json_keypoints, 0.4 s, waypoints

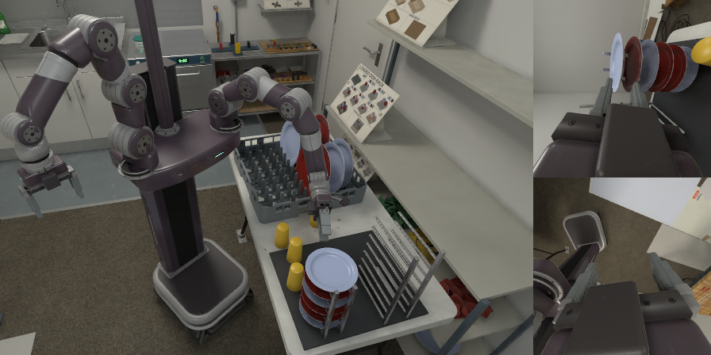R 127 -446 439, 0 -1 -100, 0 -100 1, 94. L 613 111 256, 69 -68 -25, -17 17 -97, 34. Base. Camera 955 -538 1083, -52 56 -65, 72 70 3
{"right": {"points": [127.5, -445.3, 559.1, 127.3, -389.0, 438.8, 127.4, -503.0, 439.5]}, "left": {"points": [530.6, 192.3, 285.3, 608.5, 115.3, 229.3, 618.0, 105.8, 282.0]}, "base": [0.0, 0.0, 0.000]}

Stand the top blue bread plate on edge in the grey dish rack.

{"right": {"points": [127.3, -445.4, 559.1, 127.2, -389.2, 438.7, 127.2, -503.2, 439.5]}, "left": {"points": [563.3, 158.7, 275.5, 642.4, 81.3, 224.2, 650.3, 73.6, 267.1]}, "base": [0.0, -0.1, 0.000]}
